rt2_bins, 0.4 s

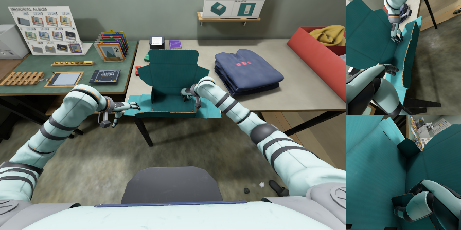R 571 -94 816, 23 -13 -97, 53 85 1, 0, tips 16 30 104, 17 41 105, 3 42 103. L 392 199 901, -10 9 -99, -74 66 14, 81, tips 13 28 92, 18 -107 93, 4 -106 95. Base. Head -1 52. Camera 125 -2 1360, 52 -1 -85, -2 -100 0

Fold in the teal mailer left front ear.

0 128 128 128 128 128 128 255 128 128 128 128 128 128 128 128 128 112 135 97 128 130 182 0 128 124 130 128 131 130 128 131 130 128 128 128 128 128
